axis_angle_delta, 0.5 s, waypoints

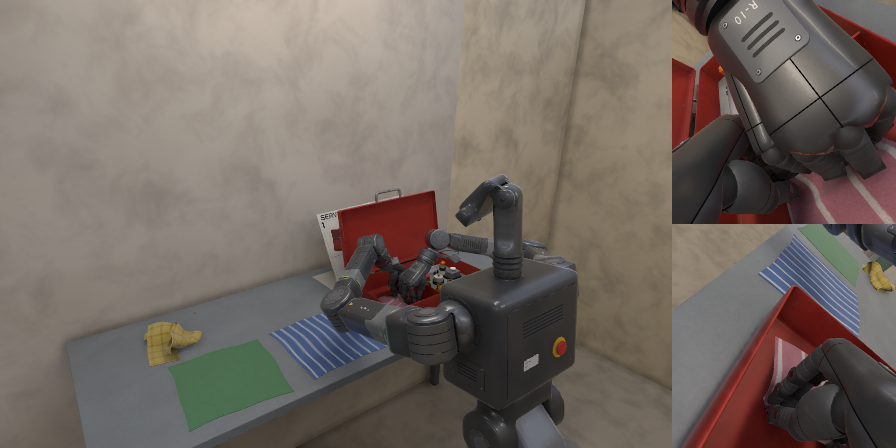R 444 -105 28, 0 0 -100, -1 100 0, 0, tips 15 38 126, 22 51 126, 5 52 127, -13 47 122, -28 49 110. L 532 -106 24, 0 0 -100, 0 100 0, 0, tips 14 -39 126, 19 -53 126, 4 -52 126, -12 -47 121, -28 -49 109. Base. Camera -528 829 782, 79 -51 -34, -55 -84 -1

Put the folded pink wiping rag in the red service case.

right position: 0.0 -0.1 0.3; rotation: 0.65 0.76 0.03 0.1; gripper: 2.6; thumb: 0.0 -1.3 -0.2; index: -0.1 1.7 -0.1; middle: -0.1 1.5 -0.2; ring: 0.0 1.8 0.0; little: -0.1 1.9 0.0
left position: 0.0 -0.1 0.6; rotation: -0.98 0.03 0.18 0.1; gripper: 2.6; thumb: 0.1 1.4 -0.2; index: 0.2 -1.6 -0.1; middle: 0.0 -1.6 -0.1; ring: 0.0 -2.0 0.1; little: 0.0 -1.8 0.0
